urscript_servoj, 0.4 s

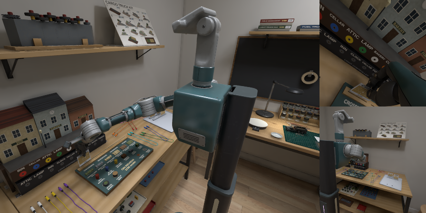R joints 67 -12 -87 66 26 -85 82, 566 232 107, 5 -6 -100, 100 -5 5, 0, tips 14 40 125, 24 52 126, 6 53 126, -10 42 58, -22 41 53. Torso joints 745. Base. Camera -114 581 680, 48 -78 -40, -85 -53 2
servoj([1.1694, -0.2092, -1.5164, 1.1501, 0.4542, -1.4831, 1.4389])
rq_move(255)
set_thumb([0.014, 0.040, 0.125])
set_index([0.024, 0.052, 0.126])
set_middle([0.006, 0.053, 0.126])
set_ring([-0.010, 0.042, 0.058])
set_little([-0.022, 0.041, 0.053])
set_torso([0.745])
set_base([0.000, 0.000, 0.0000])

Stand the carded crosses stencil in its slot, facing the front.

servoj([1.1652, -0.2015, -1.5180, 1.1603, 0.4500, -1.4822, 1.4431])
set_thumb([0.015, 0.049, 0.122])
set_index([0.023, 0.047, 0.124])
set_middle([0.006, 0.049, 0.124])
set_ring([-0.011, 0.042, 0.058])
set_little([-0.021, 0.040, 0.054])
set_base([0.000, 0.000, 0.0001])
